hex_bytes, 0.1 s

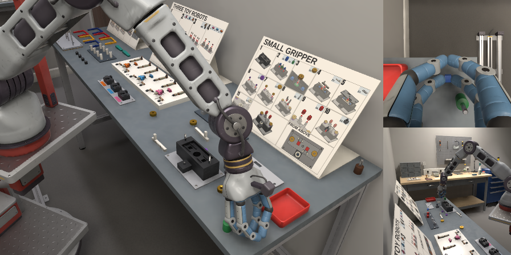R 135 580 445, 24 90 -36, -83 0 -56, 0, tips 18 -5 146, 18 7 146, -18 13 147, -18 -11 147. Camera 619, 0 56 83, 100 0 0

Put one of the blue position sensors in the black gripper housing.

8258007B0800800800FFF800800800800800800800800800800800800
